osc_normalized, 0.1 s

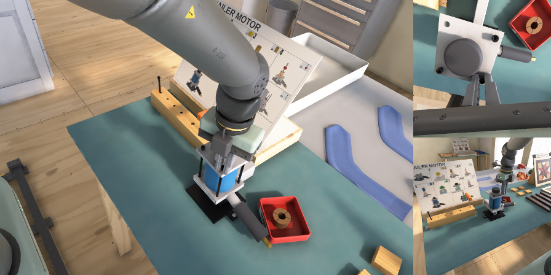R 500 -89 1007, -1 0 -100, 34 -94 0, 8. Camera 200 -342 1474, 49 51 -71, 78 -62 9

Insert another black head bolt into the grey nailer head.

[0.005, -0.003, 0.000, 0.000, 0.000, 0.000, 0.99]
